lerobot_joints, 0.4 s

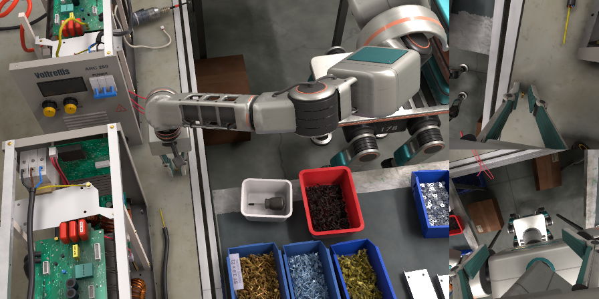R joints 169 3 -75 75 -97 150 -149, 367 20 440, -7 0 -100, 0 -100 0, 144. L joints -37 141 50 75 -91 88 90, 730 388 18, 0 1 -100, 100 0 0, 19. Torso joints 110. Camera 649 1131 1223, -4 -55 -84, -99 12 -4
{"right_j1.pos": 169.1, "right_j2.pos": 3.0, "right_j3.pos": -74.8, "right_j4.pos": 75.2, "right_j5.pos": -97.4, "right_j6.pos": 149.7, "right_j7.pos": -149.3, "right_grip.pos": 100, "left_j1.pos": -37.4, "left_j2.pos": 140.7, "left_j3.pos": 50.1, "left_j4.pos": 75.2, "left_j5.pos": -90.9, "left_j6.pos": 87.8, "left_j7.pos": 89.7, "left_grip.pos": 13, "t1.pos": 109.7}

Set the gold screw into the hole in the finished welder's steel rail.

{"right_j1.pos": 169.4, "right_j2.pos": 3.0, "right_j3.pos": -74.9, "right_j4.pos": 75.0, "right_j5.pos": -97.4, "right_j6.pos": 149.8, "right_j7.pos": -149.5, "right_grip.pos": 100, "left_j1.pos": -37.3, "left_j2.pos": 140.9, "left_j3.pos": 49.8, "left_j4.pos": 75.4, "left_j5.pos": -91.1, "left_j6.pos": 87.7, "left_j7.pos": 90.0, "left_grip.pos": 0, "t1.pos": 109.0}
